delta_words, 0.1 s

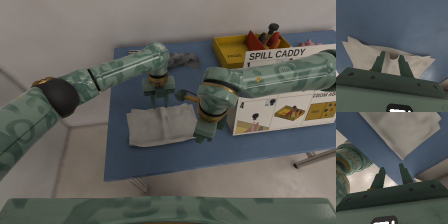R 104 440 204, 0 100 -1, 33 1 94, 39. L -32 508 362, 1 99 -17, 99 1 14, 38. Base. Head 0 57. Camera 542, 0 84 54, 100 0 0

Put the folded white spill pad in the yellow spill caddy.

R left 13 down 6 away 1 cw 8 L right 0 B500500500
